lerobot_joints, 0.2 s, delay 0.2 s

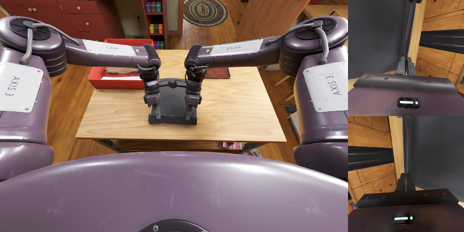R joints 95 16 -122 81 -69 46 65, 381 -66 56, -57 14 -81, 82 0 -58, 5. L joints 95 16 -123 80 -69 46 63, 386 78 54, -57 -15 -81, -82 -1 58, 6. Torso joints 710. Base. Head 0 63. Camera 99 0 604, 46 0 -89, 0 -100 0
{"right_j1.pos": 95.4, "right_j2.pos": 15.5, "right_j3.pos": -122.4, "right_j4.pos": 80.7, "right_j5.pos": -68.5, "right_j6.pos": 46.0, "right_j7.pos": 64.6, "right_grip.pos": 5, "left_j1.pos": 95.5, "left_j2.pos": 16.4, "left_j3.pos": -123.4, "left_j4.pos": 79.9, "left_j5.pos": -68.8, "left_j6.pos": 46.4, "left_j7.pos": 63.3, "left_grip.pos": 5, "t1.pos": 709.8, "forward.pos": 0.0, "left.pos": 0.0, "turn_left.pos": 0.0, "pan.pos": 0.0, "tilt.pos": 63.0}

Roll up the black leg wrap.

{"right_j1.pos": 91.5, "right_j2.pos": 1.2, "right_j3.pos": -135.6, "right_j4.pos": 59.1, "right_j5.pos": -72.6, "right_j6.pos": 66.2, "right_j7.pos": 51.5, "right_grip.pos": 5, "left_j1.pos": 91.6, "left_j2.pos": 2.3, "left_j3.pos": -136.3, "left_j4.pos": 58.8, "left_j5.pos": -72.9, "left_j6.pos": 65.8, "left_j7.pos": 50.6, "left_grip.pos": 5, "t1.pos": 709.7, "forward.pos": 0.1, "left.pos": 0.1, "turn_left.pos": 0.0, "pan.pos": 0.0, "tilt.pos": 63.0}
